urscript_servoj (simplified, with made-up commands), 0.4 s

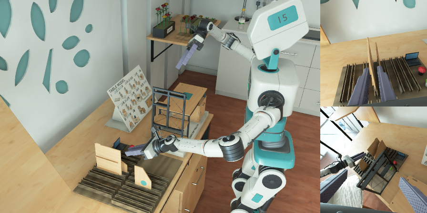R joints 97 47 -61 104 102 -72 -131, 507 -69 501, 37 65 -66, 35 -76 -55, 128. L joints 79 63 -103 91 22 -18 -109, 675 341 197, 85 -18 -50, -20 -98 1, 19. Torso joints 381. Base. Camera 264 1558 1248, 18 -83 -52, -97 -22 2
right: servoj([1.6893, 0.8128, -1.0702, 1.8129, 1.7860, -1.2649, -2.2838])
right: rq_move(0)
left: servoj([1.3861, 1.0959, -1.8016, 1.5920, 0.3861, -0.3150, -1.9088])
left: rq_move(217)
set_torso([0.381])
set_base([0.000, 0.000, 0.0000])

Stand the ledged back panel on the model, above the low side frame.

right: servoj([1.6870, 0.8138, -1.0704, 1.8096, 1.7852, -1.2647, -2.2878])
left: servoj([1.3822, 1.0890, -1.8002, 1.5841, 0.3844, -0.3136, -1.9064])
set_base([0.009, 0.000, 0.0160])
